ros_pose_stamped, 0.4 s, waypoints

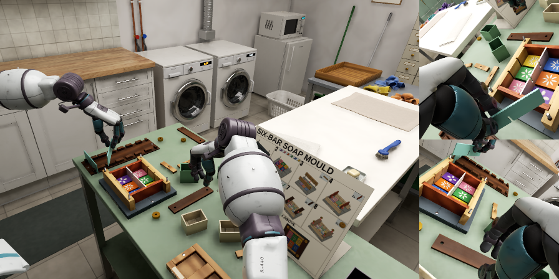R 725 -238 134, 0 0 -100, 33 94 0, 19, tips 21 38 153, 34 77 155, 9 78 154. L 683 174 138, 0 1 -100, -67 74 1, 0, tips 21 -48 153, 34 -66 155, 9 -66 155. Base. Camera 116 -646 728, 72 46 -52, 56 -83 4
right_pose: {position: {x: 0.7249, y: -0.2385, z: 0.1344}, orientation: {x: 0.170, y: 0.985, z: 0.000, w: 0.000}}
right_gripper: {position: 0.0187}
right_thumb: {thumb_x: 0.0212, thumb_y: 0.0384, thumb_z: 0.1532}
right_index: {index_x: 0.0337, index_y: 0.0775, index_z: 0.1547}
right_middle: {middle_x: 0.0094, middle_y: 0.0776, middle_z: 0.1542}
left_pose: {position: {x: 0.6834, y: 0.1741, z: 0.1375}, orientation: {x: -0.359, y: 0.933, z: 0.004, w: 0.002}}
left_gripper: {position: 0.0000}
left_thumb: {thumb_x: 0.0212, thumb_y: -0.0476, thumb_z: 0.1533}
left_index: {index_x: 0.0338, index_y: -0.0663, index_z: 0.1548}
left_middle: {middle_x: 0.0086, middle_y: -0.0658, middle_z: 0.1548}
base: {forward: 0.0000, left: 0.0000, turn_left: 0.000}

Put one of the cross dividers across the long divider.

right_pose: {position: {x: 0.7252, y: -0.2386, z: 0.1343}, orientation: {x: 0.170, y: 0.985, z: 0.001, w: 0.000}}
right_gripper: {position: 0.0190}
right_thumb: {thumb_x: 0.0213, thumb_y: 0.0382, thumb_z: 0.1532}
right_index: {index_x: 0.0337, index_y: 0.0776, index_z: 0.1547}
right_middle: {middle_x: 0.0094, middle_y: 0.0776, middle_z: 0.1541}
left_pose: {position: {x: 0.6804, y: 0.0620, z: 0.1386}, orientation: {x: -0.073, y: 0.997, z: 0.001, w: 0.001}}
left_gripper: {position: 0.0005}
left_thumb: {thumb_x: 0.0224, thumb_y: -0.0610, thumb_z: 0.1491}
left_index: {index_x: 0.0325, index_y: -0.0602, index_z: 0.1526}
left_middle: {middle_x: 0.0080, middle_y: -0.0587, middle_z: 0.1515}
